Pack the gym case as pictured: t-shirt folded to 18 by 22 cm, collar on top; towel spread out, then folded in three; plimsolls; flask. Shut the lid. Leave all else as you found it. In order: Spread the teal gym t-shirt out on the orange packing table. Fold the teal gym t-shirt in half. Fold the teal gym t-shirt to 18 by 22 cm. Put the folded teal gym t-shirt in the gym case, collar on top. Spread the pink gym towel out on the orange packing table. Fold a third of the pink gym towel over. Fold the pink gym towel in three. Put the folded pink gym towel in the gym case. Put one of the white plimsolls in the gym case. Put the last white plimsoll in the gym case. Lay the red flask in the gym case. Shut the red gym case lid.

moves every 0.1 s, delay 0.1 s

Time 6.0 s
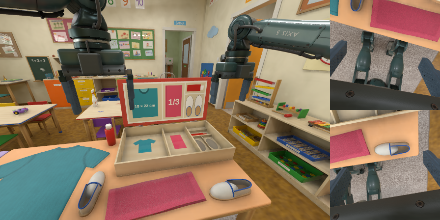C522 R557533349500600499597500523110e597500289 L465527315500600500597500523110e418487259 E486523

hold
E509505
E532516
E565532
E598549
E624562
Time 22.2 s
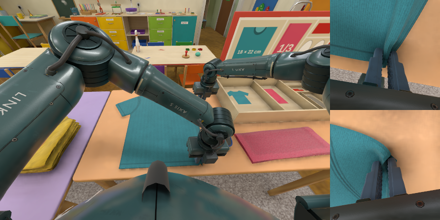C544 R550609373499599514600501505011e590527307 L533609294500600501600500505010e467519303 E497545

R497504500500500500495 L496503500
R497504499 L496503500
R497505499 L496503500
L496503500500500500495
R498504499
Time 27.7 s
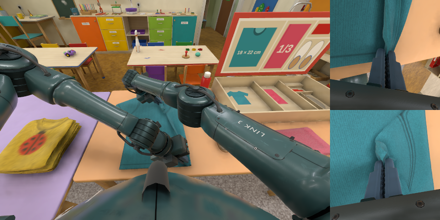C544 R495607370550583526585447505003e520549303 L520607293556583503582444504003e423527305 E497545

hold
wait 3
R500500500500500500510 L500500500500500500510
R500499500500500500507 L500499500500500499506
hold
R499499500501500501500 L500499500500500500506
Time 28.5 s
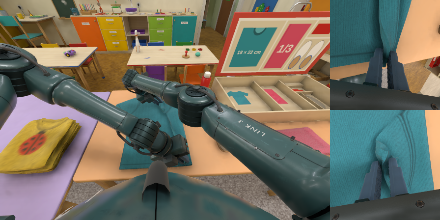C544 R495607370550583527585448505010e520549303 L520607293557582503582443504009e423527305 E497545

R499499500501500501505 L499499500
R499498500500500501511 L499498500500500500508
R498498500500500501500 L499498500
R499498500501500501507 L499498500500501499506
R499499500501500502500
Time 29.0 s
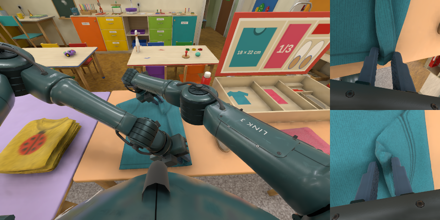C544 R494606370548583527586449504025e522549304 L519606293557582503582443504025e423526305 E497545

R498499500500500502503 L498499500
R496499500500500504500 L495498500500500501500
R493499499500500506503 L492498500500500502505
R491498499500500507500 L491499499500500502500
R489498500499500507500 L489499499500500502500
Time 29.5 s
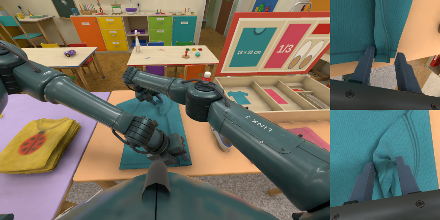C544 R492605370542586528589455504033e526548306 L517605293556583502583444504032e421524304 E497545

R488498500499500508500 L488498500500500504500
R487497499500500509500 L487497500500500507503
R487495499500500509500 L487496499500500509500
R486494500500500509503 L486495499499500510500e508476495
R487494500499500509500 L487494499499500511500e510476495
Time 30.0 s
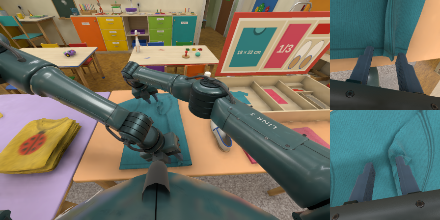C544 R485603369528592527595470504033e528546307 L510603292547588502588453504035e420518302 E497545

R489493499499500509500 L489493499500500511500e511479495
R491492500500500508500 L491491499500500511500
R493491500500500507500 L493490500499500510500
R493489500500500506500 L494489500499500510500
R494487500500500506500 L495488499499500510500
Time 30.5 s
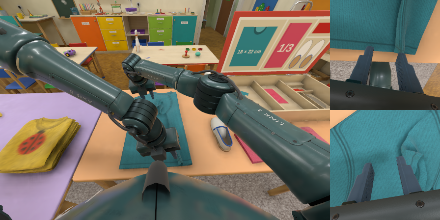C544 R480598369514595527599484504036e532545309 L505598292528596501596472505035e425506300 E497545

R495486500499500506500 L495486500500500509500
R496486500499500506500 L496486500500500509500
R497485500500500505500 L497486500500500509500
R498485500500500504500 L498486500499500508500
R498491499500500503500 L498491500
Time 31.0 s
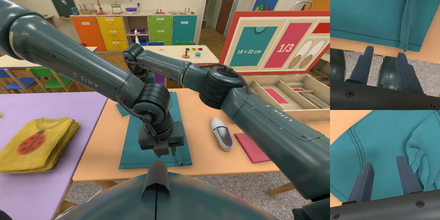C544 R478590369504596526600495504036e536542310 L502590292511599501599489505035e430500298 E497545

L499497500
hold
R500500500
R501500500500500500493 L501501500500500501494
R508503500499500500500 L505504500
R516507499499500500491 L510507500500500502488
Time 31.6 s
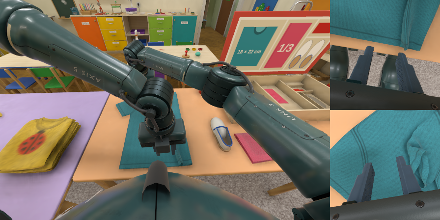C544 R478588369502596526600496504031e537541311 L502589292509600500600491505034e431499297 E497545

R519508499498500501500 L512508500500500503500
R519508499498500501492 L512508500500500503492e520500503
R518508499 L511508500501500502500
R518509498499499501494 L511508501501500502494
R517508499498499501500 L511508500500500502500
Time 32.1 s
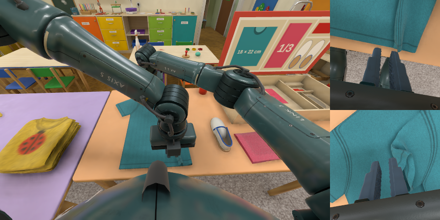C544 R487593368501597524600498504014e548544313 L508593292504600501600496505014e441500299 E497545

R517508500498500501495 L511509500500500503495
R516509499498500501500 L511509500
R516509500 L511509500500500502500
R517509501 L511509501
R518510501 L512510501
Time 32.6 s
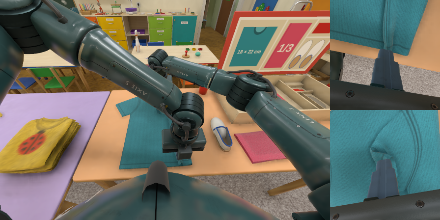C544 R496597368499598521600500505000e558547313 L514598292500600501600500505000e451503301 E497545

R518511501 L512510501
R516510500 L510510501
R512510500 L507510500
R507509501 L504510500
R501509500 L501509500
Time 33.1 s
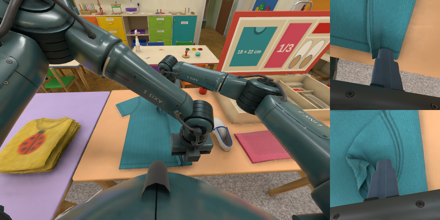C544 R504603368499598521600500505000e566550312 L519603292499600501600501505000e457508302 E497545

R498509500 L498509500
R496507500 L496507500
R494504500 L495504500
R491502499 L493502500
R488501499 L491501500
